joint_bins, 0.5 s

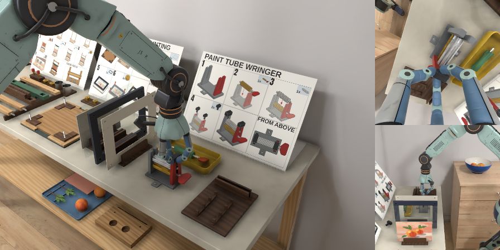R joints 0 37 91 0 43 -14, 543 0 98, 3 0 -100, 97 24 3, 12, tips 0 -12 144, 14 6 145, -14 6 145. Torso joints 281. Base. Camera 63 -639 697, 55 66 -52, 77 -64 0

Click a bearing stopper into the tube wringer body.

128 121 130 128 132 128 24 128 124 131 134 131 134 122 131 134 128 128 128 128
